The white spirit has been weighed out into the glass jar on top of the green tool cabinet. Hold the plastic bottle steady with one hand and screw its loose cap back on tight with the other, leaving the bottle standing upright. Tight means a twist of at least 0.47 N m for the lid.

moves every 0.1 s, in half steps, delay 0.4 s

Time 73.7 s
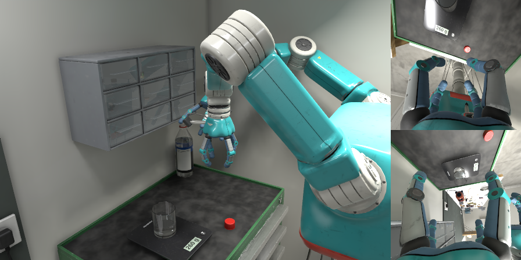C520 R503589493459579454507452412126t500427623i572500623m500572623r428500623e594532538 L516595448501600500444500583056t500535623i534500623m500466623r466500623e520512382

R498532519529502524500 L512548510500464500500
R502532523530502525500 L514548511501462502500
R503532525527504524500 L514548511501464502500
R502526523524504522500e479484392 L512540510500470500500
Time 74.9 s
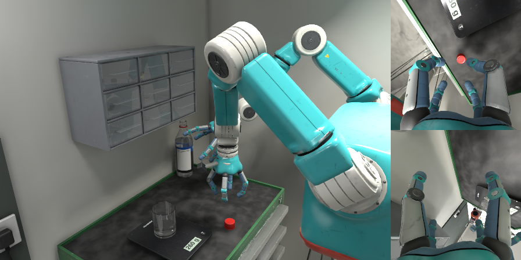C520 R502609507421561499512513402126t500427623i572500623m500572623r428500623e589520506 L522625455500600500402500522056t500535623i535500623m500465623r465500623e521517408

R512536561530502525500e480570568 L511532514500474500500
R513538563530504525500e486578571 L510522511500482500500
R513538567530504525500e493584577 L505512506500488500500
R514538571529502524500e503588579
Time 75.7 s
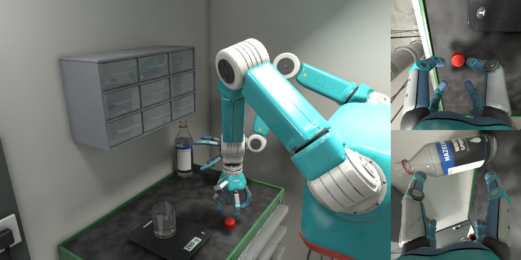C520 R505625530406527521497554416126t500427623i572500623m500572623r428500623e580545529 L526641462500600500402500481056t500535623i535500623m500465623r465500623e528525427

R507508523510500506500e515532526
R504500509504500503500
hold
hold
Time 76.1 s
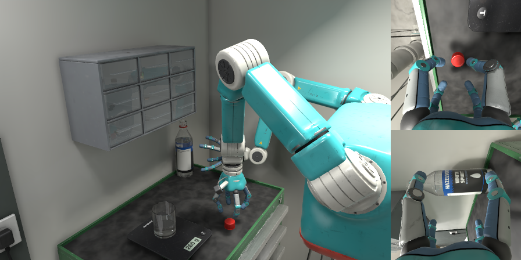C520 R508633546404504526484568429126t500427623i572500623m500572623r428500623e583563543 L526642462500600500402500480056t500535623i535500623m500465623r465500623e528525427

R501498497
hold
hold
R503494496 L504496498
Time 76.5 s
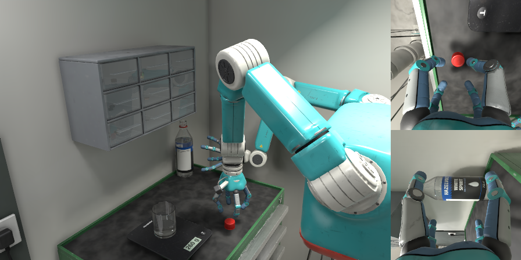C520 R509634550404500526481571432126t500427623i572500623m500572623r428500623e585567546 L526642462500600500402500480056t500535623i535500623m500465623r465500623e528525427

hold
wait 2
R478500504e503512505 L494518501t500498500i498500500m500502500r502500500
R453504509e504526509 L488540503t500497499i495500499m500505499r505500499
R443504515e505536511 L488548503t500492498i488500497m500512497r512500497
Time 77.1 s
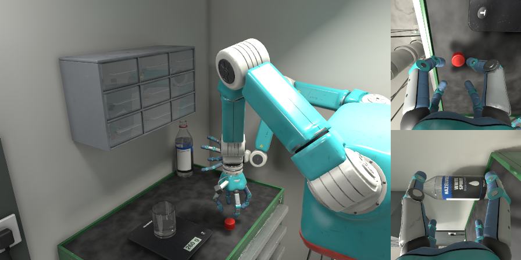C520 R509634549404500526481571432126t500427623i572500623m500572623r428500623e585567546 L527641462500600500402500480056t500535623i535500623m500465623r465500623e528525427

R439502516e509540514 L494544501t500499500i499500500m500501500r501500500
R439496516e508544512 L500538500m500497501e497518517
R443496516e505544506 L504532498e502526523
R453498514e504540503 L502520499e505518515
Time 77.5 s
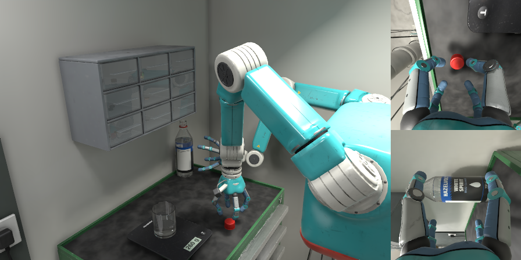C520 R504635550404500526481571432126t500427623i572500623m500572623r428500623e585569547 L525646463500600500402500480053t500533623i533500623m500467623r467500623e527528429

R465496510e502532499 Lt500501500m500499500e503506505
R482496504e503518501 Li501500500r499500500
hold
hold
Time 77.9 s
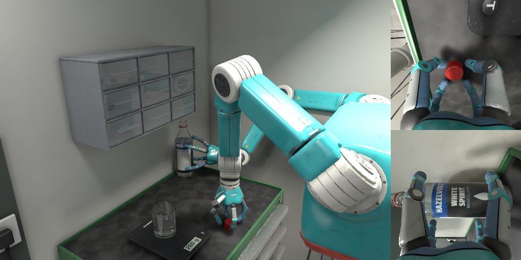C520 R490635554404500527481571432126t500427623i572500623m500572623r428500623e586579549 L524655463500600500402500480050t500532623i531500623m500468623r469500623e526535434

hold
R502498499t500504500i496500500m500496500r504500500 Lt500496500i496500500m500504500r504500500
Rt500505500i495500500m500495500r505500500 Lt500495500i495500500m500505500r505500500
Rm500495500 Lm500505500
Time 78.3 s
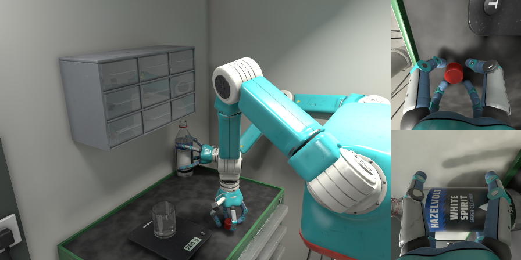C520 R485635555404500526481571432126t500427623i572500623m500573623r428500623e587583549 L524656463500600500402500480052t500533623i532500623m500467623r468500623e526536435

Rt500504500i496500500m500502500r504500500 Lt500495500i495500500m500505500r505500500
Rt500503500i496500500r504500500 Lt500495500i495500500m500505500r505500500
Rt500503500i496500500r499500500 Li495500500m500505500r505500500
Rt500503500i496500500r499500500 Lt500495500i495500500m500505500r505500500
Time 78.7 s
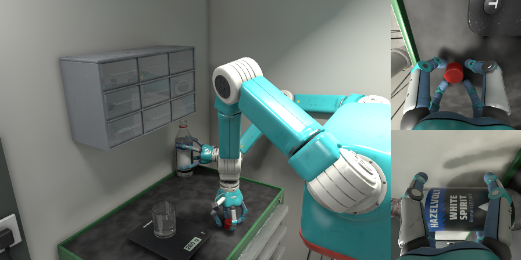C520 R485635555404500526481571432125t500431623i569500624m500570623r431500624e587583549 L524656463500600500402500480046t500530623i530500623m500470623r470500623e526536435

Rt500503500i496500500 Lt500496500i495500500m500505500r505500500
Ri496500500 Lt500495500i495500500m500505500r505500500
Rt500502500i496500500 Lt500496498i494500497m500507497r506500497
Ri496500500 Lt500488494i482500491m500519491r518500491
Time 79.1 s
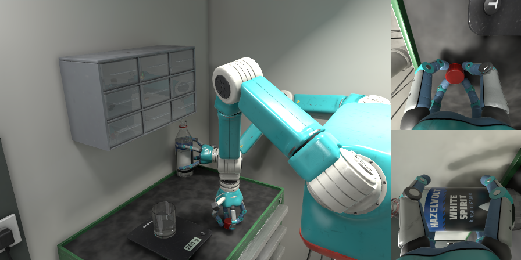C520 R485635555404500526481571432123t500435623i564500624m500572623r433500623e587583549 L524656463500600500402500480035t500524623i525500623m500475623r475500623e526536435

Rt500501500i496500500 Lt500480489i472500483m500529482r528500483
Rt500501500i496500500 Lt500479487i470500481m500531480r530500481
Rt500496500i496500500 Lt500479488m500530481r529500482
Ri496500500 Li471500482
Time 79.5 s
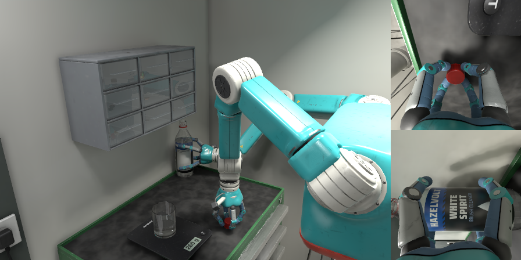C520 R485635555404500526481571432120t500438623i559500624m500572623r432500623e587583549 L524656463500600500402500480031t500522624i522500624m500478624r478500624e526536435

Ri496500500 Lt500480489
Ri496500500
Ri496500500
Ri496500500
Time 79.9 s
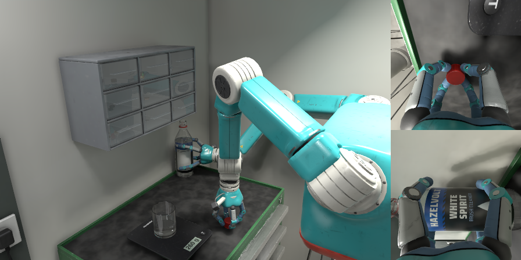C520 R485635555404500526481571432119t500439624i555500623m500572623r432500623e587583549 L524656463500600500402500480028t500520622i521500622m500479622r480500622e526536435

Ri496500500
Rt500502500i497500500m500497501r504500501
Rt500511501i486500499m500484504r517500503
Rt500520501i473500495m500469505r531500503
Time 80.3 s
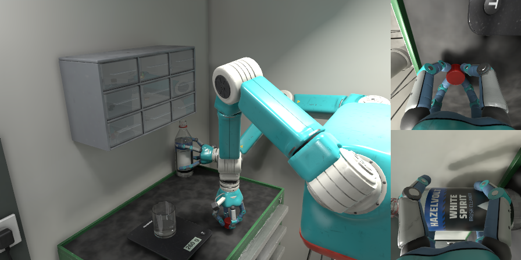C520 R485635555404500526481571432123t500436624i551500623m500572623r432500623e587583549 L524656463500600500402500480028t500520622i521500622m500479622r480500622e526536435

Rt500526500i464500491m500459503r541500501
Rm500461502r536500499
Rt500517499i464500491r535500499
R501494497
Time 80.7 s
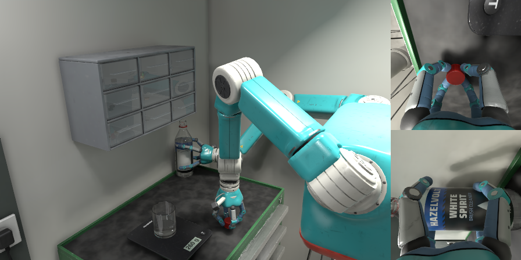C520 R485635555404500526481571432113t500442624i549500623m500568624r436500624e587583549 L524656463500600500402500480028t500520622i521500622m500479622r480500622e526536435

R502482495
R503472488 L504492498
R505470469i465500490m501468500 L504470498501492502500
R509478445501498502500m501469500 L503442496501480502500
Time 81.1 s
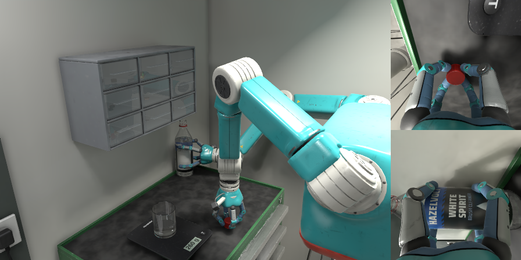C520 R485635555404500526481571432099t500450625i546500623m500562626r443500625e587583549 L524656463500600500402500480028t500520622i521500622m500479622r480500622e526536435

R513484425m501470500e486484485 L503414496500472500500
R514488415m501470500e481486478 L501398497500468500500
R517492412500498500500m502470500 L502390499500464500500
R523494414500496500500m502470500 L502390499498464501500
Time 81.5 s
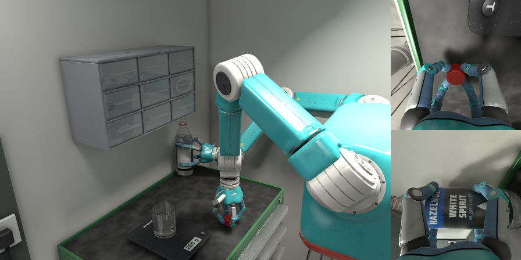C520 R486632551404500526482571432095t500450625i546500623m500559627r444500626e587580550 L524652463499600500403500476028t500520622i521500622m500479622r480500622e527534434

R531492416m502471500 L501388506500464500500e519446442
R538492417501498502500m502471500 L498390514500462500500e501462442
R543494419m503471500 L492392524500462500500e489478450
R547496424500498500500m503471500r530499498 L487398537500462500500e484492468
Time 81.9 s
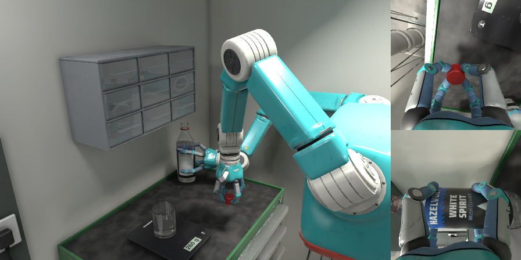C520 R489632533403501525483571431095t500450625i546500623m500559627r445500626e583578546 L524630463500600500412500452028t500520622i521500622m500479622r480500622e531520423

R552496433i465499490m503471500r530499498 L482408551500462500500e496500495
R554496438498496501500i465499490m503471500r530499498 L477418562498462501500e509506522
R546496449i465499490m503471500r530499498 L474438575500464500500
R537496458501498502500i465499490m504471500r530499498 L472456585500464500500
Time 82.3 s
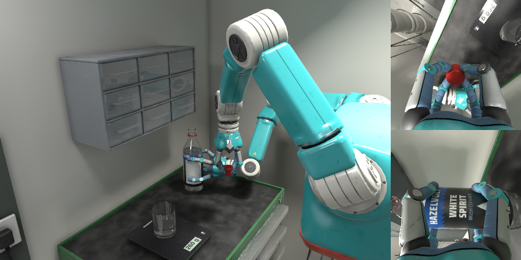C520 R497631516403500524484571432095t500450625i546500623m500559627r445500626e580578542 L523607467500600500429500430028t500520622i521500622m500479622r480500622e532511410

R525504470i465499490m504471500r530499498 L469478586500464500500
R515512481i465499490m504471500r530499498 L469492582501468502500
R508516489i465499490m504471500r530499498 L476498565501476502500
R505514496i465499490m505472500r530499498e496514491 L484498545503484501500
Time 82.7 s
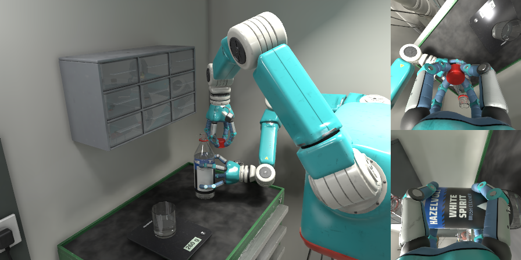C520 R508631503402500522485571431095t500450625i546500623m500559627r445500626e579579539 L517591482500600500451500413028t500520622i521500622m500479622r480500622e533512414

R504506498t501514499i465499490m505472500r530498498e497506493 L493496523503492501500
Ri465499491m505472501r530498498
Ri465499491m505472501r530498498
Rt501514499i465498490m505472500r530498498
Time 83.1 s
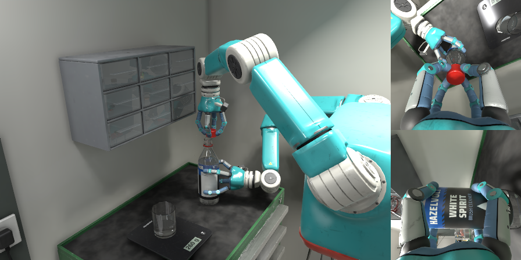C520 R510635500402500522485571431095t500450625i546500623m500559627r445500626e578583537 L511590498500600499471499404028t500520622i521500622m500479622r480500622e533523429

Rt501514499i465498490m506472500r530498498 L500498500t500477486i467500478m500534477r533500478
Rt501514499i465498490m506472500r530498498 L498506501500500500500t500472481i462500471m500539469r538500470
Rt501514499i465498490m506472500r529498498 L496514502i461500470m500540468r539500469
Rt501514499i465498490m506473500r529498498 L495516503
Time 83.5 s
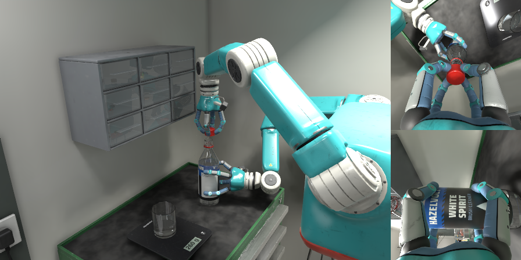C520 R510635500402499521485571431095t500451624i546500623m500559627r444500626e577583536 L510590499500600500473500404028t500520622i521500622m500479622r480500622e533526432

Rt501514499i465498490m506473500r529498498 L496512502i461500469
Rt501514499i465498490m506473500r529498498 L500510500
R502498499t501514499i465498490m506473500r529498498 L502512499
Rt501514499i465498490m506473500r529498498 L502512499
